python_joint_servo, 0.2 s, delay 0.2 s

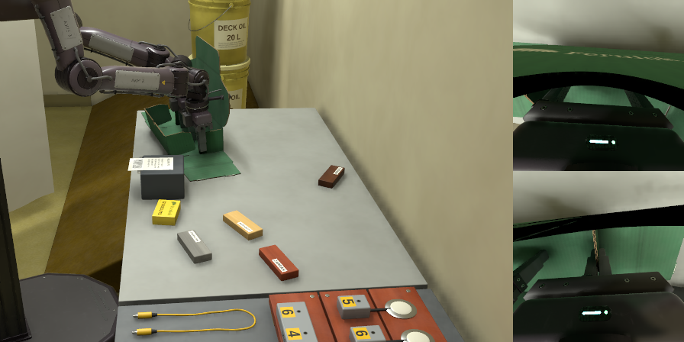R joints 9 2 -13 73 -9 -75 29, 493 -151 27, 10 -1 -99, -11 -99 0, 3. L joints 22 -7 -28 52 -5 -69 26, 516 13 16, 10 -1 -99, -13 -99 0, 100. Torso joints 904. Base. Camera -216 -1753 776, 44 79 -43, 88 -48 3
right.servo_j([0.149, 0.042, -0.232, 1.274, -0.163, -1.311, 0.498])
right.gripper.move(0.003)
left.servo_j([0.379, -0.130, -0.485, 0.910, -0.084, -1.207, 0.454])
left.gripper.move(0.100)
torso.move(0.904)
base.move(0.000, 0.000, 0.000)

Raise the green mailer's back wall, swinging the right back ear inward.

right.servo_j([0.171, 0.037, -0.233, 1.189, -0.156, -1.262, 0.495])
left.servo_j([0.386, -0.134, -0.483, 0.863, -0.084, -1.184, 0.452])
torso.move(0.902)
